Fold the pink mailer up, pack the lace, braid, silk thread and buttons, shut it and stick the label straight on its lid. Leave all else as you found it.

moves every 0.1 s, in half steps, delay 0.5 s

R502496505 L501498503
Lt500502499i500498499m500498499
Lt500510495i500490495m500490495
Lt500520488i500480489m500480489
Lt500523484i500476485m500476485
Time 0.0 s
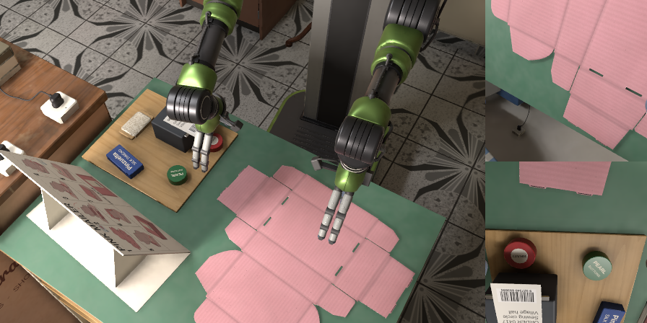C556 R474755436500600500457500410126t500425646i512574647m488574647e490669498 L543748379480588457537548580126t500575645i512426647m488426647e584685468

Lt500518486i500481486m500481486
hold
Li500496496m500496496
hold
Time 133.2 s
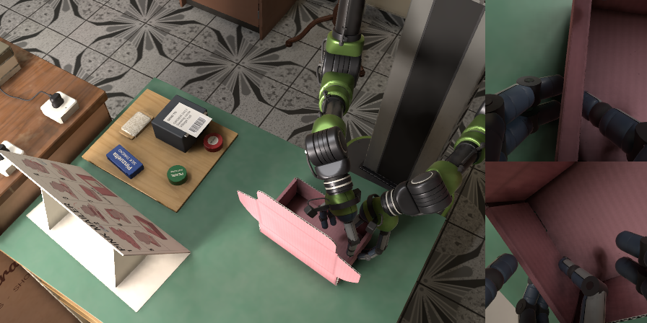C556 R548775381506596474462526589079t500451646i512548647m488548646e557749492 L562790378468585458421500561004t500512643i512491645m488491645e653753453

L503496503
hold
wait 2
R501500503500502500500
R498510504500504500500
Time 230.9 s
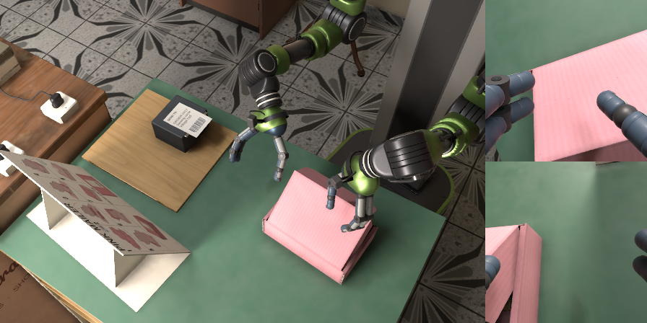C556 R499761420472573438418515555109t500436645i512562647m488562647e562741527 L545747382470589467454517587050t500534646i512467647m488467646e625736436

R568520388521486492500 L519492546464530501500
R588528406515484496500 L519498546466530502500
R593536421512484499500 L519500546464532501500
R574552443506486501500 L520502544464532501500
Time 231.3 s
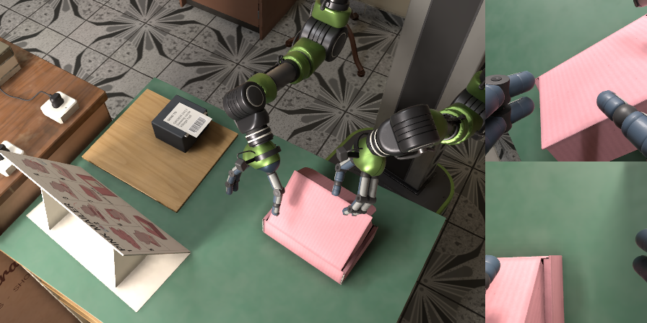C556 R498764398483588455419514557109t500436645i512563647m488562647e545735505 L548742388462581456469533589050t500534646i512467647m488467646e629738442

R551566466 L516504542467530500500
R526578486 L513504530476520500500
R512576497500498500500 L507502519487512501500
R504556502
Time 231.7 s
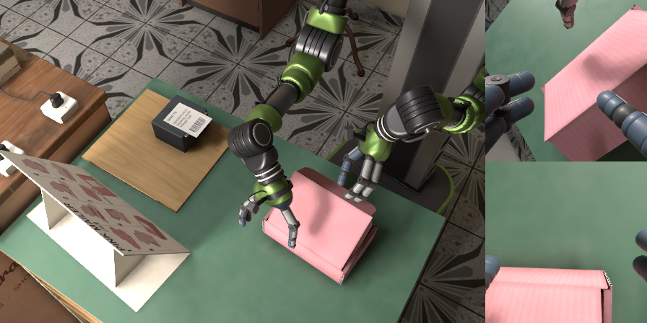C556 R508768380490593465416511553109t500436645i512563647m488562647e540725486 L550741395453571448483550585050t500534646i512467647m488467646e637740450

R501532503
hold
hold
hold
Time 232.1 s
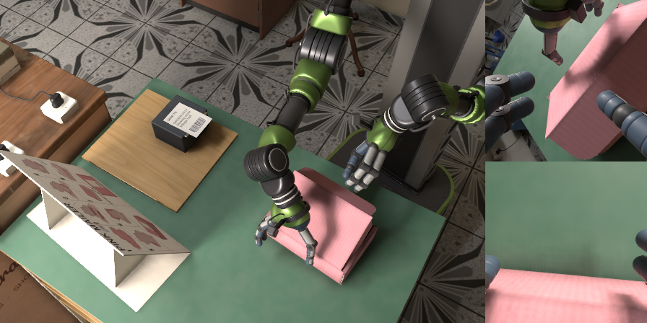C556 R516779374492594467413510549109t500436645i512563647m488562647e542721480 L553741401445562445495564577050t500534646i512467647m488467646e646741456

hold
hold
R504498506 L504516506
R506498511500502500500 L506532511
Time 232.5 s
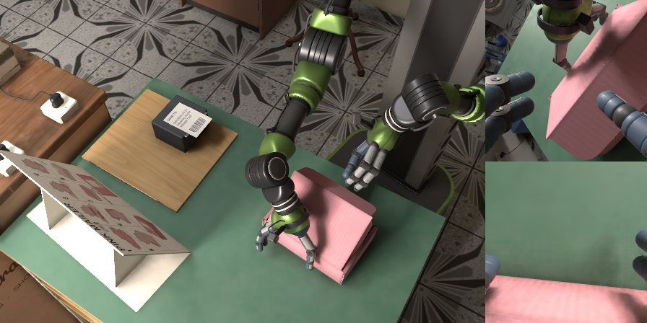C556 R516785374492594467413509549109t500436645i512563647m488562647e542721479 L553741401444561445496565576050t500534646i512467647m488467646e647741457

R509498515 L510546516500502500500
R508498517 L510550516
R508498512 L504546506
L497540497
L491534487
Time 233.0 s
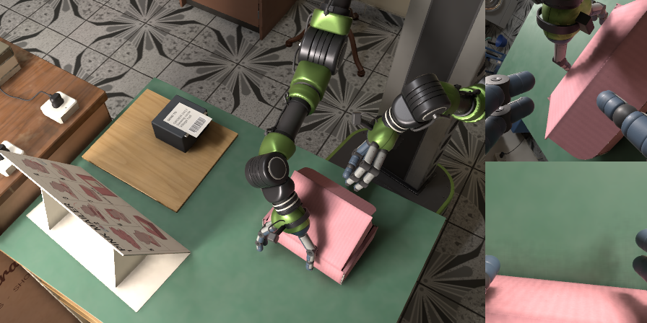C556 R517785374492594467413510549109t500436645i512563647m488562647e542721479 L553743401444562445496564576050t500534646i512467647m488467646e648741457

L488532483
L489532486
L492534490
L493536492
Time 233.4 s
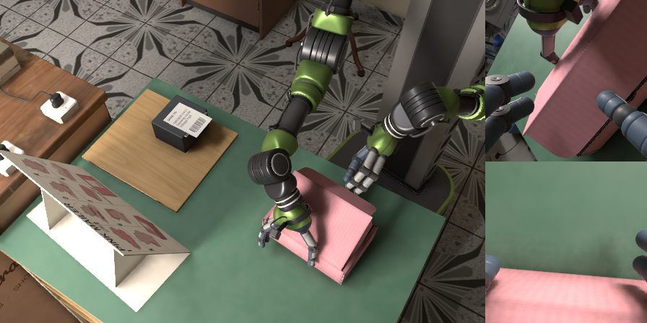C556 R518785376491594467414509550109t500436645i512563647m488562647e543723481 L554750403443562445496564576050t500534646i512467647m488467646e653741461

L493536490t500501500
L491536487
R499498502 L487532485
L490522489m500501500
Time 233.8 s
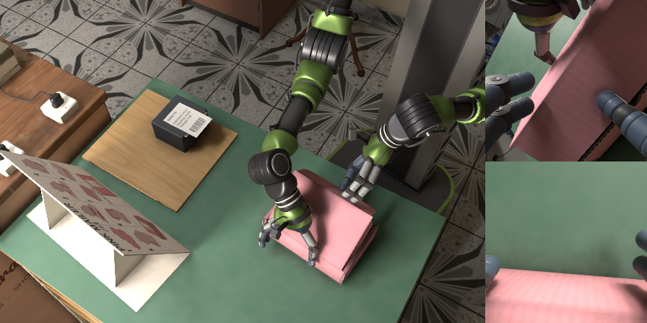C556 R518785376492594467414510550109t500436645i512563647m488562647e543723481 L552756400443562445496564576050t500534645i512467647m488467646e653741460

hold
Lm500502500
hold
hold
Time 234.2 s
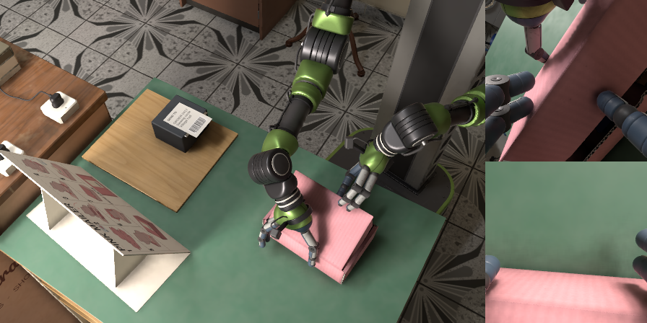C556 R518785376491594467414509550109t500436645i512563647m488562647e543723481 L551761398443562446497564576051t500534645i512467647m488466646e652741460

L503510503
L505518509
L507526510m500503500
L508528512
L508530512
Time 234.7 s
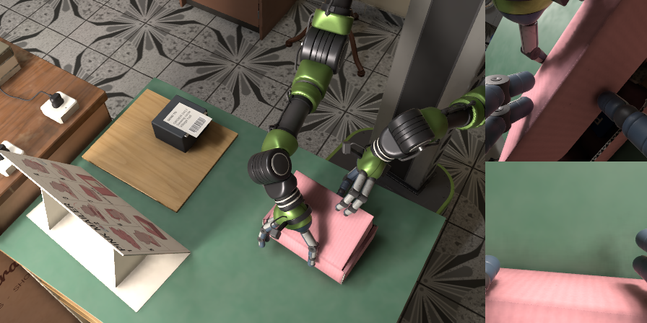C556 R518785376491594467414509550109t500436645i512563647m488562647e543723481 L550763397443562446497564576051t500535645i512467647m488466646e652741460

L508528512t500499500
L507520510
Lm500504500
Lt500498500
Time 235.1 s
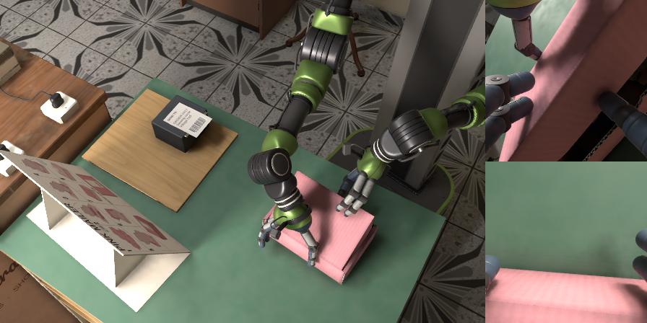C556 R518785376492594467414509550109t500436645i512563647m488562647e543723481 L550766398443562445497564576051t500535645i512467647m488466647e653741461

hold
Lm500505500
Lt500498500
L500500500507498494500m500506500
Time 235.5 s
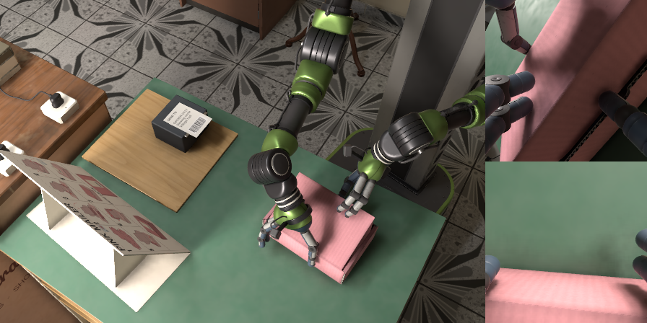C556 R518785376492594467414509550109t500436645i512563647m488562647e543723481 L551770400443561445497565576052t500535645i512467647m488466647e655741462

L500500500516498483500t500497500
L499500502524500476500m500506499
L502506505528500471500
L505514509528500473500
L508522512523500478500t500499500
L509526513516500483500t500501500
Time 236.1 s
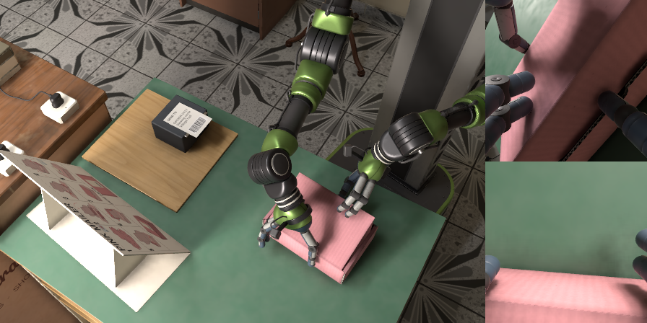C556 R518785376492594467414509550109t500436645i512563647m488562647e543723481 L552770400444562446497564577051t500535646i512467647m488466647e655741462

L509530513511500490500t500502500
L507532510
L506534507503500497500
L505528504
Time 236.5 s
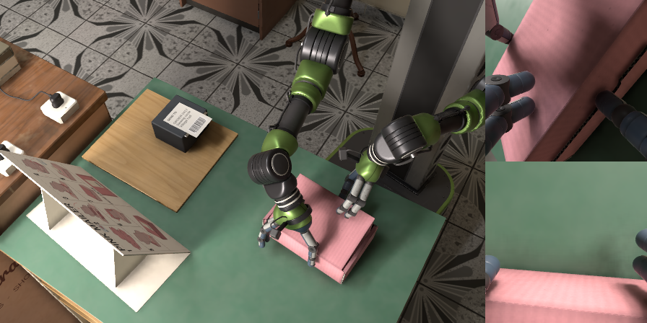C556 R518785376492594467414509550109t500436645i512563647m488562647e543723481 L552772400453576455505553584048t500532646i512467647m488467647e647741457

L503520503
hold
hold
hold
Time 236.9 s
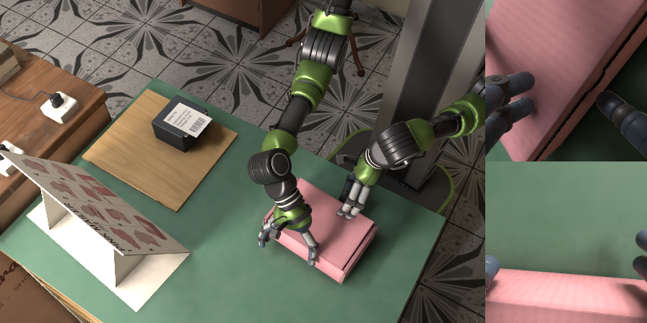C556 R518785376492594467414509550109t500436645i512563647m488562647e543723482 L553776402459582461508546588049t500534646i512467647m488467647e645741456

R493464497 L507470503491500509500
R487428494 L515432507483500519500
R481396498 L526392510479500523500m500503500
R481386507 L532376512481500522500m500498500
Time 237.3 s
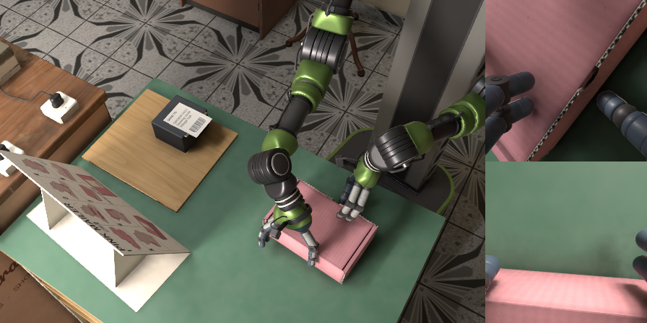C556 R518785377492594467414509550109t500436645i512563647m488562647e543723482 L554779403459582461509546588050t500534646i512467647m488467646e646741456

R482384516 L528404511486500516500m500496500
R482390516
R485420513
R490454507 L502494501
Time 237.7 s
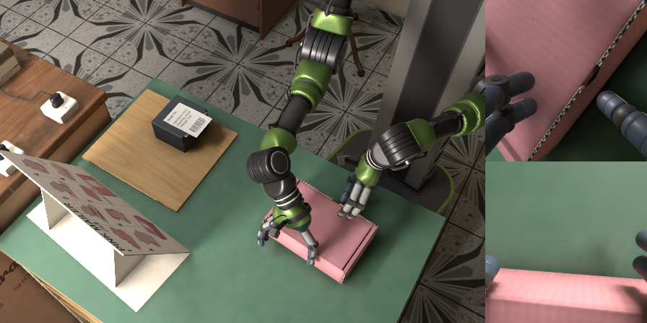C556 R517781376492594467414510550109t500436645i512563647m488562647e543723481 L554776403457580458507550586048t500534646i512467647m488470646e648741458

hold
hold
hold
hold
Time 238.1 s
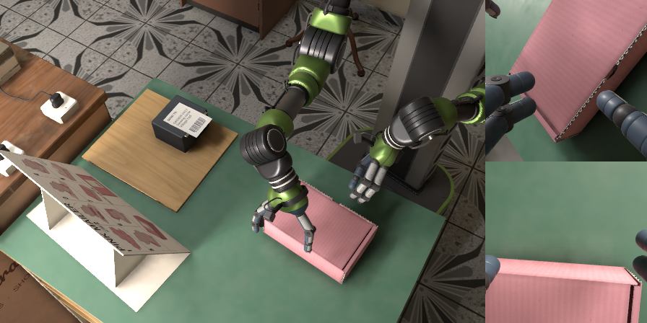C556 R514763377491594467414510550109t500436645i512563647m488562647e541722481 L559760404449571451502557582049t500534646i512467647m488468646e654741461

hold
R486516527510502511500t500505500i500497500m500496500 L502490490506488505500t500496500i500504500m500504500
R470532552522506523500t500512500i500489500m500488500 L505482478515478511500t500495500i500510500m500510500
R457544575532508532500t500512500i500489500m500488500 L510472467522468514500t500495500i500505500m500506500
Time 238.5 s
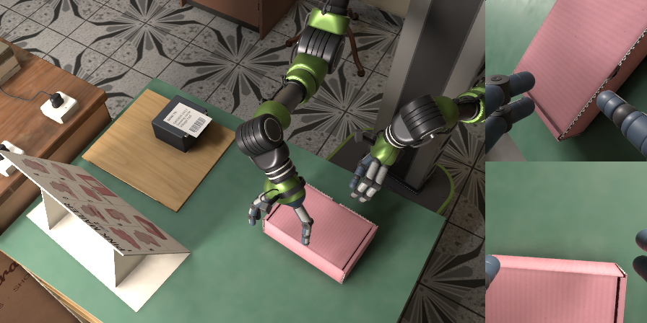C556 R513757378492594467414510550109t500436645i512563647m488562647e540722481 L559760404449571451501558582050t500534646i512467647m488467646e654741462

R453542584535508535500t500512500i500489500m500488500 L514470465524464515500t500495500i500505500m500504500
R451540590536510536500t500512500i500489500m500488500 L516468464526464516500t500495500i500503500m500503500
R450534591537510539500t500512500i500489500m500488500 L516468465526464516500t500497499m500502500
R450530596537510539500t500512500i500489500m500488500 L517466466526464516500t500491497i500508498m500508498
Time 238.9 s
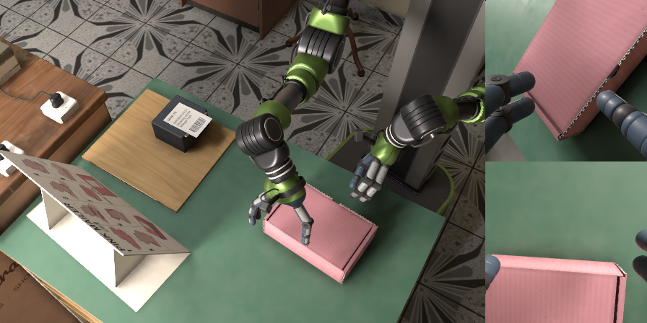C556 R512758378490594468414508550108t500437645i512562647m488562647e540722481 L559759404449571451500557582048t500533646i512468647m488468646e654741462

R450524596537508539500t500512500i500488500m500488500 L519466467526464516500t500497500i500502500m500501500
R451522599537508539500t500512500i500488500m500488500 L519464467528464517500t500491498i500506499m500506499
R452516597537508539500t500512500i500488500m500488500 L521462468528466517500t500503501i500497501m500498501
R456514598537510539500t500505500i500489500m500495500 L523462469528466517500t500504501
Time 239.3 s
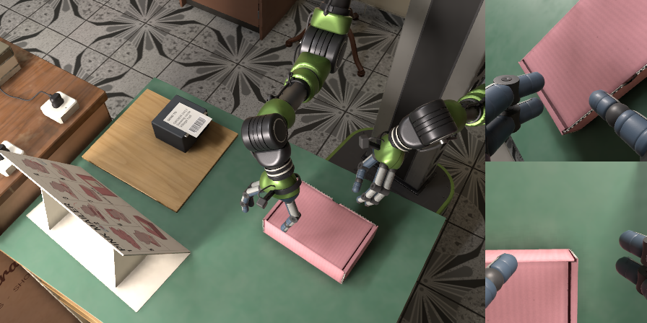C556 R505765391472595486417484553077t500453645i512548647m488546647e543725485 L561755398452573451481546587035t500527646i512475647m488475646e652741461

R456510597536510538500t500504500i500494500m500495500 L525462469528468517500
R460510598536510538500i500499500m500499500 L526460472529468518500
R461506596535508540500t500507498i500496499m500494499 L528458473529468518500
R463504595537508541500t500501500i500499500m500499500 L529456476531468518500
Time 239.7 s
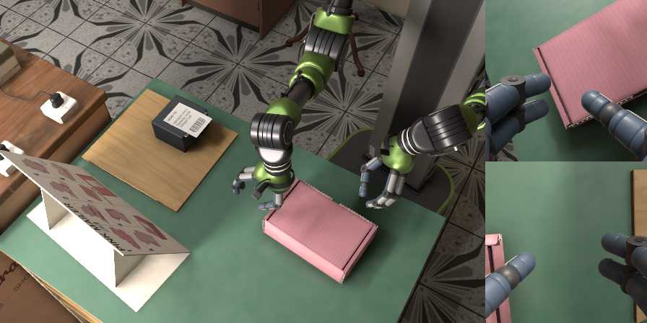C556 R496769406453588506426456551048t500468646i512534647m488532647e546728489 L563750393455576453460530586023t500520644i512480646m488479646e649741459

R465502592537508541500t500505499i500494499m500495499 L528458477529472518500
R469500589535508540500t500498501i500499500m500501500 L521468483520480514500
R474498587535508540500m500501500 L512482492512488508500
R477494584534508542500
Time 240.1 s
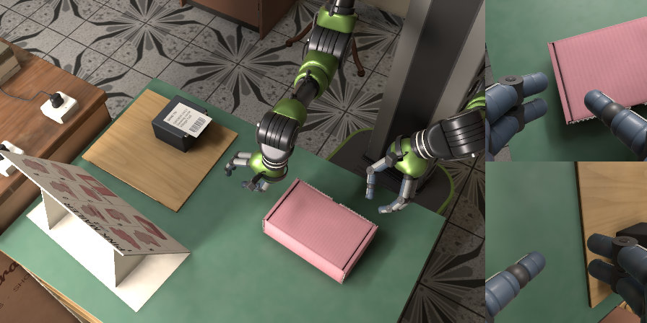C556 R488771422437573525440433543033t500475646i512525647m488525647e548731494 L567744387456579457443512581029t500524645i512477647m488478646e647741457

R481490581534506542500
R484486578533506543500 L501498503
R489490574530506540500
R482518560522504530500
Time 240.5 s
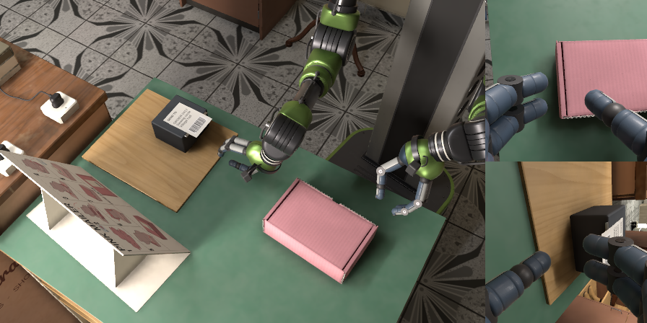C556 R482771438424551541458414530026t500479645i512522646m488521646e552734499 L571738384455581463430494571029t500524645i512477647m488478646e645741454

R476546544
R478548525
hold
hold
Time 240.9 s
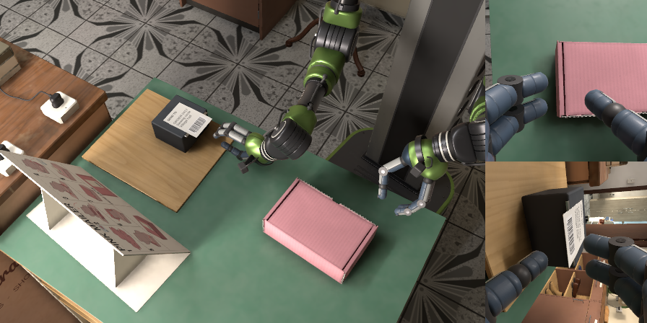C556 R478770451417525551480403514029t500476646i512522646m488523646e554736504 L572737383455582464429491569029t500524645i512477647m488478646e645741453

R500502504500500500500
R501500503
R501500503
hold
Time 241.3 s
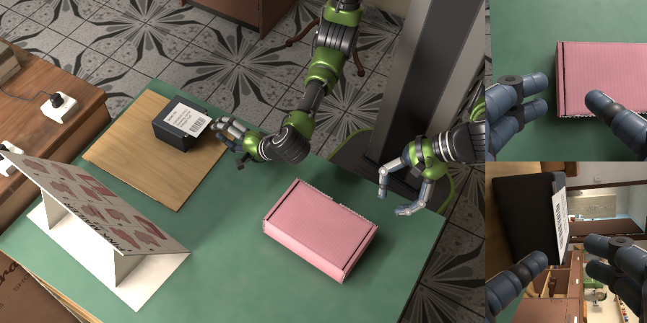C556 R475774459416509554493400505029t500476646i512522646m488523646e555737507 L572737383455582464429491569029t500524645i512477647m488478646e645741453

R493500506
R481500513
R467502520
R461504524
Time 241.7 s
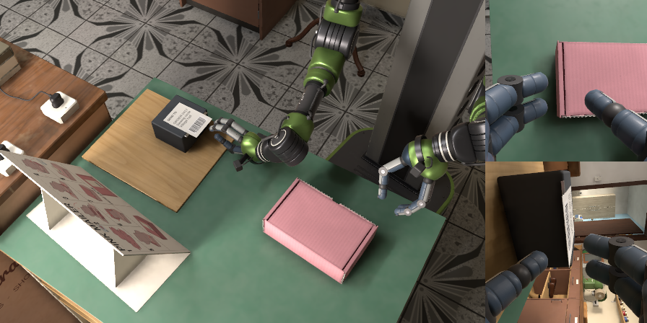C556 R474775459416509554493400505029t500476646i512522646m488523646e555737507 L572737383455582464429491570029t500524645i512477647m488478646e645741453

R458504525
R458504525
R464502521
R476500513
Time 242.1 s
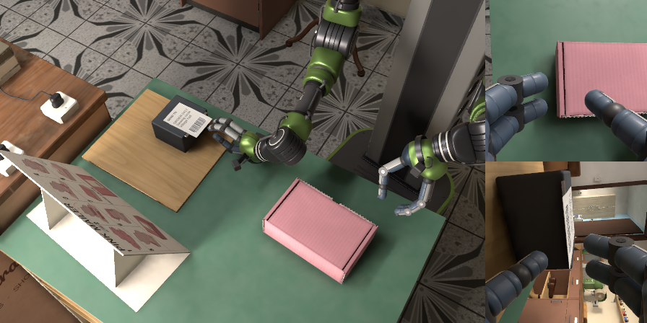C556 R472776460416509554493400505029t500476646i512522646m488523646e555737507 L572737383455582464429491570029t500524645i512477647m488478646e645741453

hold
hold
R501498503
hold
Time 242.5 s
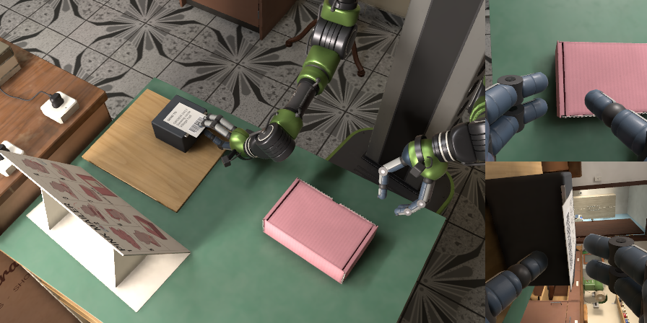C556 R466776464416509554493400505029t500476646i512522646m488523646e553737508 L572737383455582464429491570029t500524645i512477647m488478646e645741453

Rt500504500i500496500m500497500
Rt500505500i500495500m500496500
Rt500505500
Rt500505500i500495500m500496500
Rt500505500i500495500m500496500
Rt500505500i500495500m500496500
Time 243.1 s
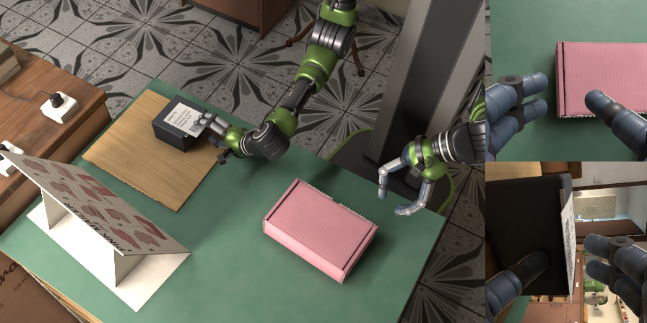C556 R463776465416509554493400505029t500476646i512522646m488523646e552737509 L572737383455582464429491570029t500524645i512477647m488478646e645741453

Rt500505500i500495500m500496500
Rt500505500i500495500m500496500
Rt500505500i500495500m500496500
Rt500505500i500495500m500496500
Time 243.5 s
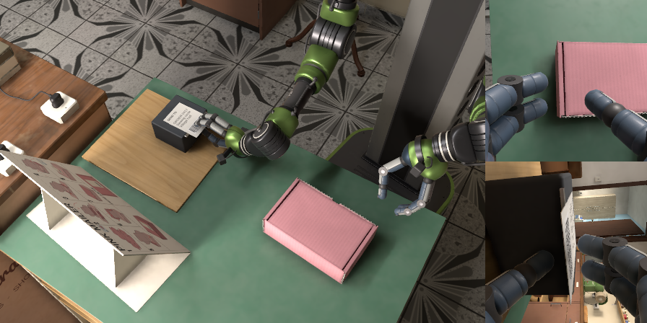C556 R464776465416509554493400505019t500482646i512517646m488519646e552737509 L572737383455582464429491570029t500524645i512477647m488478646e645741453

Rt500505500i500495500m500496500
Ri500500499m500496501
Rm500496500
Ri500500499m500495500
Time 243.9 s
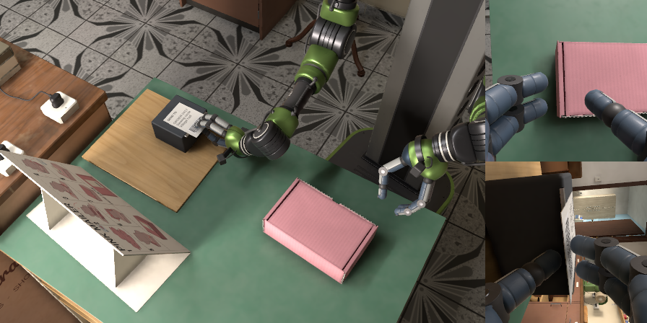C556 R464777465416509554493400505007t500488646i512511647m488514646e552737509 L572737383455582464429491570029t500524645i512477647m488478646e645741453

Rt500504498i500496499m500498499
Rt500508496i500493498m500495497
Rt500512494i500491497m500492496
Ri500491496
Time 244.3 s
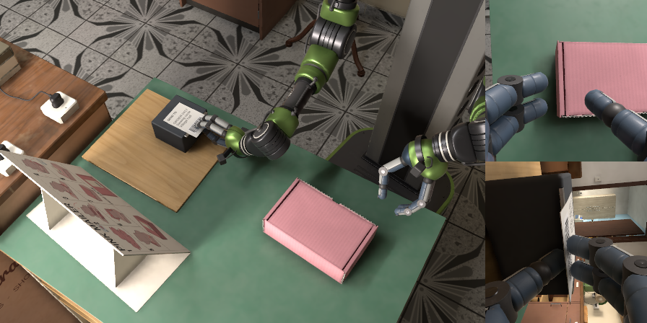C556 R464776465416509554493400505000t500493646i512509647m488510647e552737509 L572737383455582464429491570029t500524645i512477647m488478646e645741453

R502498501
R505488498
R511478496
R514464493t500510495i500491497
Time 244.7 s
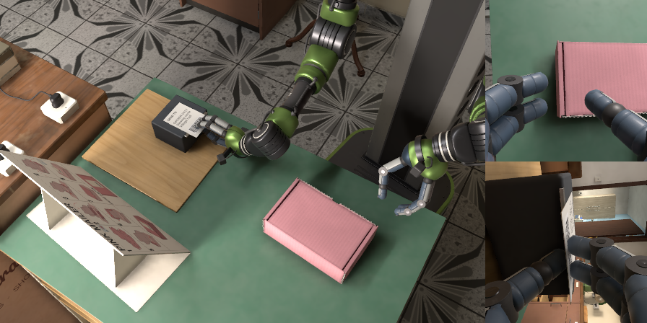C556 R464776465416509554493400505000t500494646i512509647m488509647e552737509 L572737383455582464429491570029t500524645i512477647m488478646e645741453

R518456490
R517444492
R514436493t500508496i500493497m500493497
R513428495t500506498i500495498m500494498
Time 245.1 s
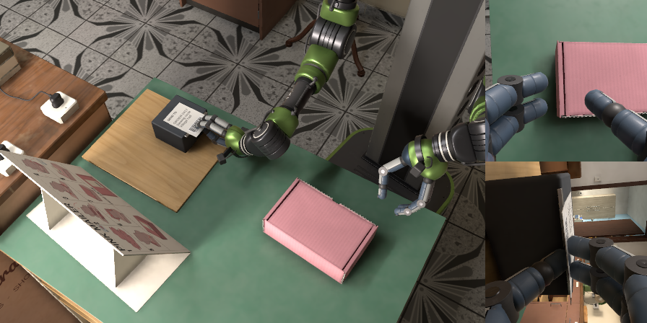C556 R464776465416509554493400505000t500495645i512508646m488508646e552737509 L572737383455582464429491570029t500524645i512477647m488478646e645741453

R511428494
R508446497
hold
hold
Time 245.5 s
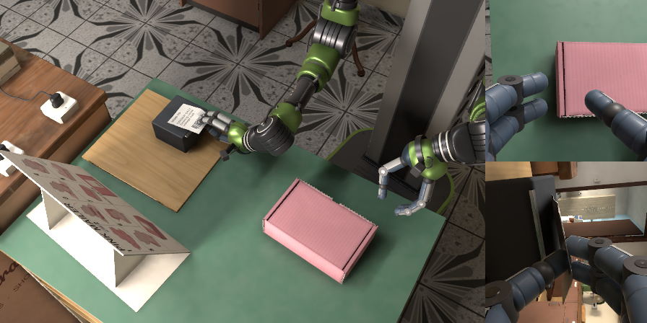C556 R466769463416509554493400505000t500495645i512507646m488508646e553738509 L572737383455582464429491570029t500524645i512477647m488478646e645741453

hold
hold
hold
R515500476500486496500
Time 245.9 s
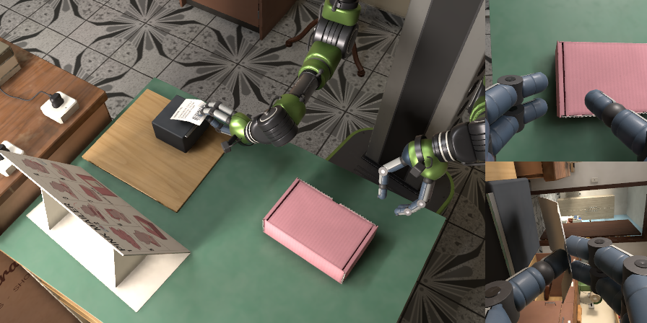C556 R468759462416509554492400505000t500495645i512508646m488508647e554738509 L572737383455582464429491570029t500524645i512477647m488478646e645741453

R529502451500472491500
R542504431499458488500
R550504424499454487500
R555506422499452487500
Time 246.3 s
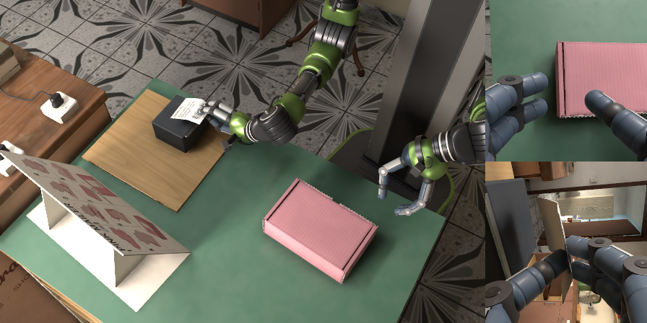C556 R468758462416509554493400505000t500495645i512508646m488508647e554738509 L572737383455582464429491570029t500524645i512477647m488478646e645741453

R560504422501452487500
R562502421500452489500
R565500424500452489500
R571500427500452489500
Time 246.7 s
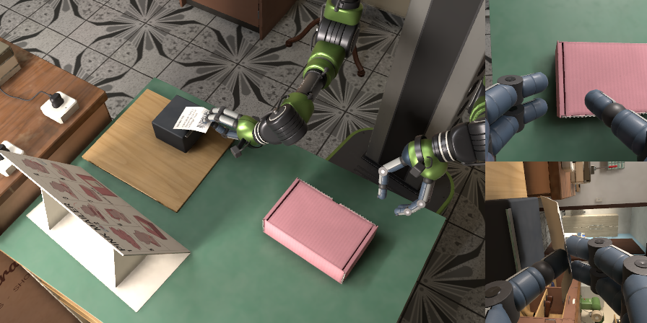C556 R472759455410513541488401504000t500495645i512508646m488508647e556738510 L572737383455582464429491570029t500524645i512477647m488478646e645741453

R574498428500452491500
R580496431500450491500
R583494432499450493500
R586492436499450493500t500507497i500494497m500493497
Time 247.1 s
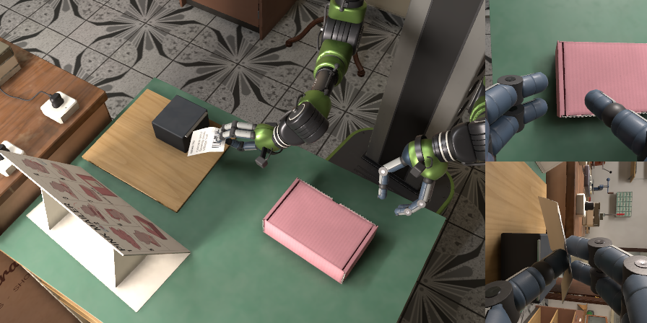C556 R481759441403519516480402499000t500495645i512508646m488508647e559739513 L572737383455582464429491570029t500524645i512477647m488478646e645741453

R590492437499450493500
R594490442500452496500
R597488445500450496500
R601486447499450497500
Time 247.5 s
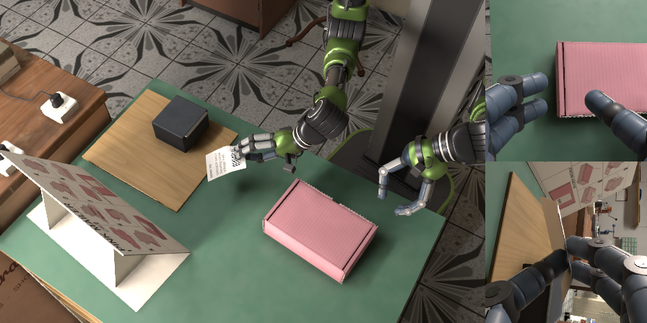C556 R493759429404524490476403493000t500495645i512508646m488508647e562740516 L572737383455582464429491570029t500524645i512477647m488478646e645741453

R603484452497450497500 L496502498501500498500
R606484456497450497500 L476518485506498492500
R608480461497450497500 L450538469513494482500
R610480464496450498500t500506497m500494497 L427550458519492473500
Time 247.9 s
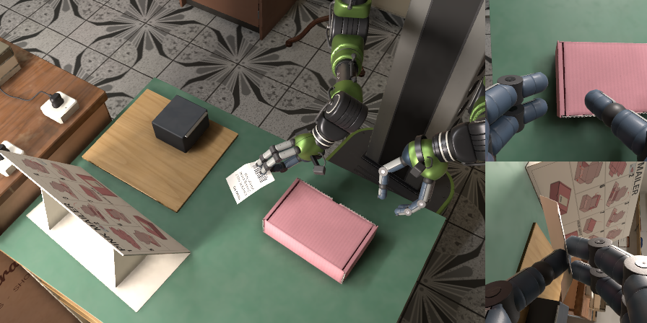C556 R507758418411527465476404486000t500495645i512508646m488508647e564740519 L572737383455582464429491570029t500524645i512477647m488478646e645741453

R607482472496452498500t500507497m500493497 L415552455520490470500
R578496483498466499500t500508496i500492497m500492496 L408546461519490467500
R545514492498480499500t500509495m500491496 L404538470517490466500
R518528499t500507496i500493497m500493497 L402528480516490465500
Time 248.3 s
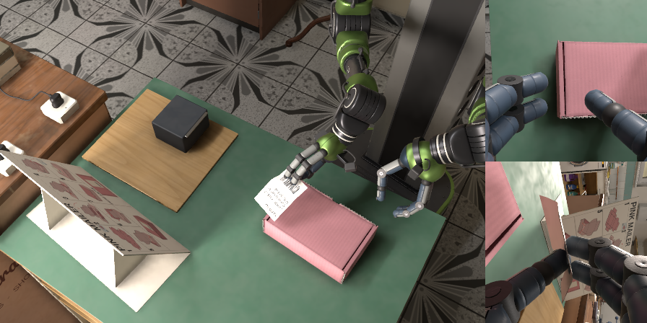C556 R524756409424529442478404481000t500495645i512508646m488508647e566741522 L570738382457583465428492569029t500524645i512477647m488478646e644741452

R505534502t500506498i500494498m500494498 L405518488513490466500
R501526503 L430510495509492475500
L461502500
Rt500506497
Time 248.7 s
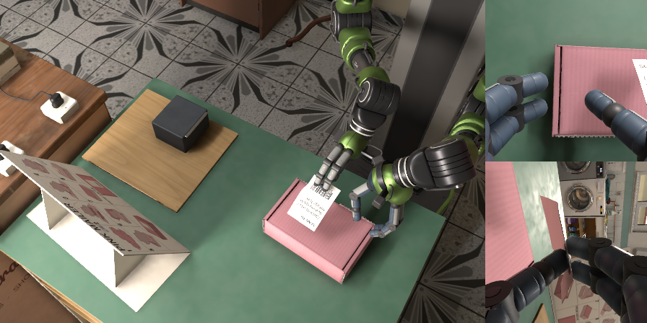C556 R540754404440528425483404478000t500495645i512508646m488508646e566741525 L557747375474593473424497564029t500524645i512477647m488478646e634739439

L498498504
L501498503500500500500
hold
hold
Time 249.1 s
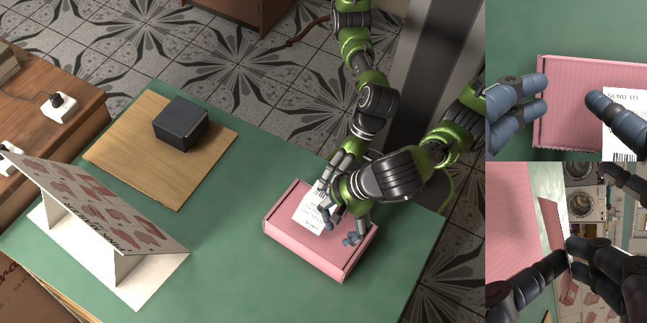C556 R541759404442528424483404478000t500495646i512507647m488508647e566741527 L544751372492597479421506561029t500524645i512477647m488478646e619733429

hold
R495508498 L479516517
R492518494 L460536535
R486526492 L443552549
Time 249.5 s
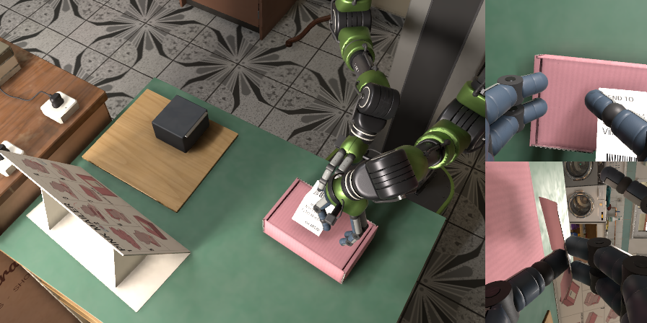C556 R541759404442528424483404478000t500495645i512507647m488508647e566741527 L543751373493598479420507560029t500524645i512477647m488478646e617732428

R486528492500498500500 L437558553
R493532497 L434558554
R499532502 L438558551
R505534509 L455556537
